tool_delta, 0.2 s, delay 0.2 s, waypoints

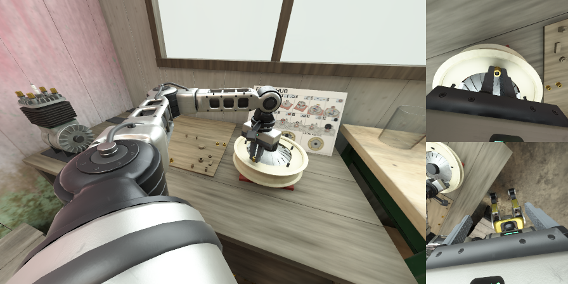R 246 -38 85, 0 100 0, 51 0 -86, 110. L 151 334 390, 0 100 0, -66 0 75, 13. Base. Head 60 35. Camera 450, 0 57 82, 100 0 0

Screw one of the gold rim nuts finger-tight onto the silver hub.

R500500500 L500500499500500565487 E499500
